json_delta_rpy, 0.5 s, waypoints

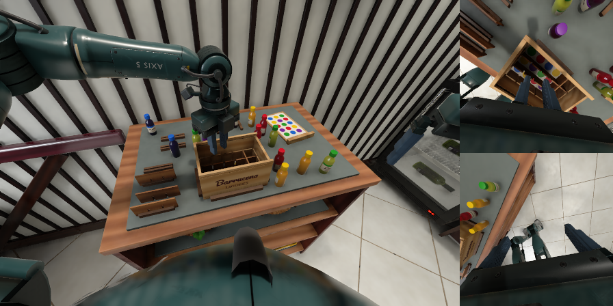R 335 -336 231, 0 0 -100, -42 -91 0, 110. L 457 69 141, 1 0 -100, 74 -67 1, 24. Base. Head 5 45. Camera 110 7 467, 70 6 -71, 9 -100 0

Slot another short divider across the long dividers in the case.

{"right": {"position": {"x": 0.1, "y": 0.0, "z": 0.0}}, "left": {"position": {"x": -22.4, "y": 102.0, "z": -0.2}, "rotation": {"roll": -0.1, "pitch": 0.2, "yaw": 32.9}}, "base": {"forward": -0.1, "left": 0.1, "turn_left": 0.0}, "head": {"pan": -0.1, "tilt": 0.0}}
